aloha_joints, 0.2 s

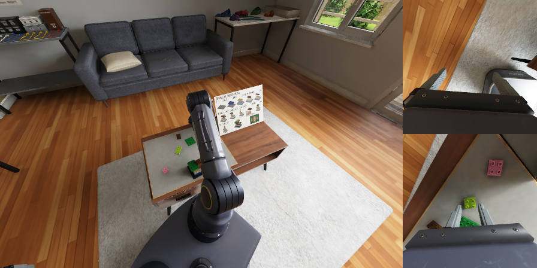R joints 26 59 -27 62 10 49 26, 494 -542 477, 0 0 -100, -94 -34 -1, 38. L joints 27 29 -5 97 -21 46 -17, 421 437 597, 0 0 -100, 0 -100 0, 110. Torso joints 227. Base. Head -49 50. Camera 23 -58 1244, 42 -48 -77, -75 -66 0
[0.468, 0.504, -0.080, 1.691, -0.367, 0.799, -0.297, 1.00, 0.456, 1.028, -0.463, 1.089, 0.166, 0.850, 0.458, 0.35, 0.227, 0.000, 0.000, 0.000, -0.847, 0.878]

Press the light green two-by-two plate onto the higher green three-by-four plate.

[0.468, 0.504, -0.080, 1.691, -0.367, 0.799, -0.297, 1.00, 0.472, 1.067, -0.455, 1.071, 0.172, 0.829, 0.457, 0.35, 0.227, 0.000, 0.000, 0.000, -0.847, 0.878]
